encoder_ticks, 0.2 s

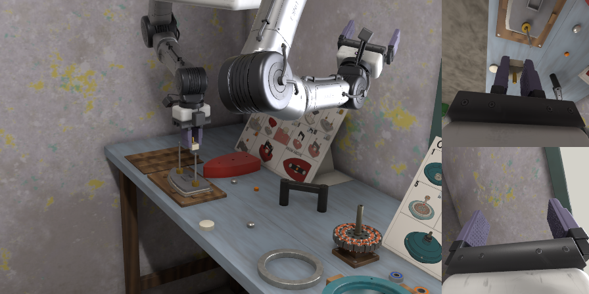R joints -51 16 4 134 9 46 15, 230 -275 514, 76 17 62, 30 -95 -11, 94. L joints 27 39 -120 125 6 -79 13, 52 157 183, 1 0 -100, 99 -14 1, 21. Torso joints 653. Base. Camera -880 -968 696, 64 69 -34, 74 -68 1
1469,2230,2099,3568,2149,2575,2213,94,2350,2492,684,3466,2116,1147,2201,21,653,0,0,2048

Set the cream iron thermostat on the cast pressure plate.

1469,2230,2100,3568,2150,2575,2213,94,2393,2557,671,3470,2133,1210,2148,13,653,0,0,2048
